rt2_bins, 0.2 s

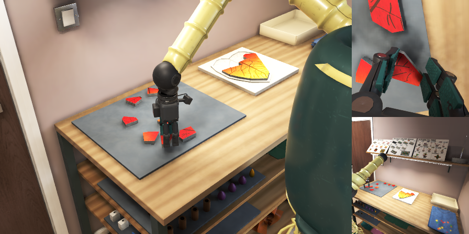R 567 158 65, 0 1 -100, -83 55 0, 49. Base. Camera -217 861 855, 60 -57 -56, -70 -71 -3

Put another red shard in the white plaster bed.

0 139 94 139 128 127 143 164 128 128 128
